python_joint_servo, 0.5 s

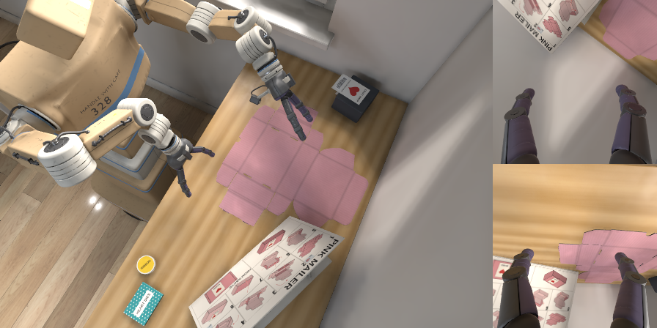R joints 127 6 -110 104 -70 1 98, 466 -99 102, 47 0 -88, 1 100 0, 126, tips 0 -75 146, 0 74 146. L joints 100 -4 -15 34 -49 -55 7, 709 70 347, 81 -36 -46, -6 73 -68, 126, tips 0 75 146, 0 -74 147. Torso joints 411. Base. Camera 755 -367 1152, -15 32 -93, 89 45 1
right.servo_j([2.215, 0.111, -1.918, 1.823, -1.225, 0.013, 1.702])
right.gripper.move(0.126)
right.move_thumb(0.000, -0.075, 0.146)
right.move_index(0.000, 0.074, 0.146)
left.servo_j([1.743, -0.074, -0.256, 0.599, -0.854, -0.956, 0.124])
left.gripper.move(0.126)
left.move_thumb(0.000, 0.075, 0.146)
left.move_index(0.000, -0.074, 0.147)
torso.move(0.411)
base.move(0.000, 0.000, 0.000)

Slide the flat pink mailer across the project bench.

right.servo_j([2.218, 0.111, -1.916, 1.823, -1.227, 0.016, 1.701])
left.servo_j([1.704, -0.074, -0.682, 0.555, -1.096, -0.971, 0.255])
torso.move(0.410)
